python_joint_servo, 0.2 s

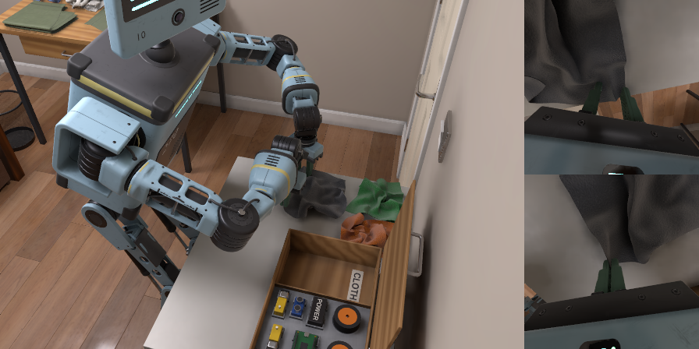R joints 90 8 -90 95 67 -89 7, 402 40 37, 0 1 -100, 99 -17 -1, 2. L joints 83 48 -84 113 66 -83 -52, 420 219 14, 0 0 -100, -90 44 0, 34. Torso joints 437. Base. Camera 643 -932 1096, -22 69 -69, 96 29 -2
right.servo_j([1.572, 0.133, -1.564, 1.656, 1.173, -1.551, 0.125])
right.gripper.move(0.002)
left.servo_j([1.454, 0.846, -1.462, 1.969, 1.144, -1.444, -0.900])
left.gripper.move(0.034)
torso.move(0.437)
base.move(0.000, 0.000, 0.000)

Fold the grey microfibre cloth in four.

right.servo_j([1.573, 0.133, -1.563, 1.655, 1.173, -1.552, 0.123])
right.gripper.move(0.000)
left.servo_j([1.450, 0.844, -1.465, 1.967, 1.139, -1.440, -0.901])
left.gripper.move(0.030)
